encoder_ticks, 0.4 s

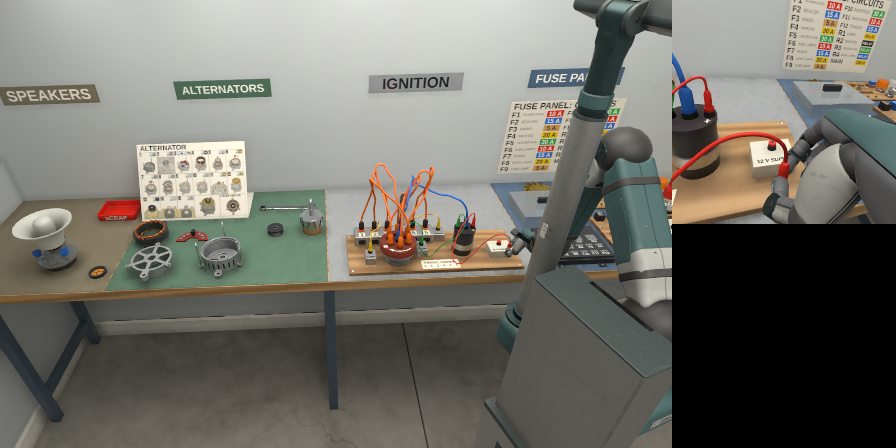R joints -71 40 126 -37 46, 200 524 971, -30 47 -83, 80 59 5, 0, tips 18 35 106, 19 56 108, 7 45 62. Torso joints 745. Base. Camera -701 -343 1895, 28 76 -58, 93 -36 -2
1236,2503,3482,1630,2569,0,18,35,106,19,56,108,7,45,62,745,0,0,2048

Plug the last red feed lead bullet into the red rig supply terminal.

1254,2580,3317,1714,2567,0,20,53,95,22,40,97,7,45,62,745,0,0,2048
